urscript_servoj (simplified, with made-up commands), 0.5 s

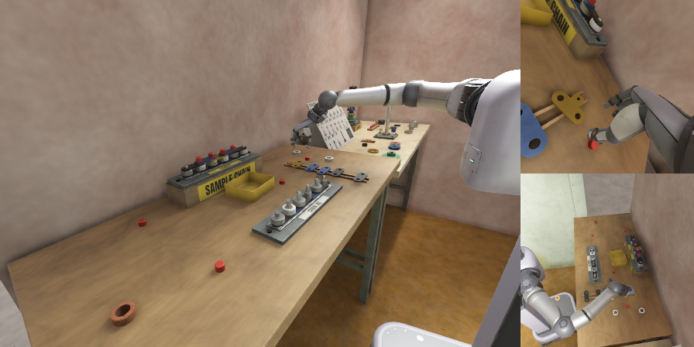R joints 92 71 86 93 -105 -55 27, 565 -319 76, 0 0 -100, 100 0 0, 29, tips 13 10 105, 13 67 106, 5 37 62, -8 34 55. Torso joints 702. Base. Camera 316 589 340, 40 -83 -38, -91 -41 -6
servoj([1.6141, 1.2439, 1.5035, 1.6301, -1.8349, -0.9540, 0.4742])
rq_move(163)
set_thumb([0.013, 0.010, 0.105])
set_index([0.013, 0.067, 0.106])
set_middle([0.005, 0.037, 0.062])
set_ring([-0.008, 0.034, 0.055])
set_torso([0.702])
set_base([0.000, 0.000, 0.0000])

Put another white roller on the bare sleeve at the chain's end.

servoj([1.5312, 1.1019, 1.5494, 1.0616, -1.5224, -0.8631, -0.0595])
rq_move(162)
set_index([0.013, 0.068, 0.106])
set_middle([0.005, 0.037, 0.061])
set_torso([0.701])
